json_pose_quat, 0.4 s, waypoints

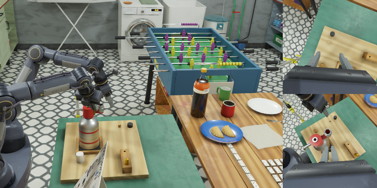R 506 -33 292, 23 43 -87, 88 -47 0, 8. L 587 185 203, 31 8 -95, 27 -96 0, 64. Base. Camera 499 -1350 1041, 15 88 -46, 99 -14 5
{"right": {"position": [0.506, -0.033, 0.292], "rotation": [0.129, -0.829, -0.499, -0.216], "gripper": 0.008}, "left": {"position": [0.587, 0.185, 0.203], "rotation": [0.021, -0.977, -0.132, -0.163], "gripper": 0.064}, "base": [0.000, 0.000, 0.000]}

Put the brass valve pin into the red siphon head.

{"right": {"position": [0.479, 0.031, 0.319], "rotation": [0.134, -0.815, -0.523, -0.211], "gripper": 0.000}, "left": {"position": [0.663, 0.201, 0.133], "rotation": [0.009, -0.969, -0.046, -0.242]}}
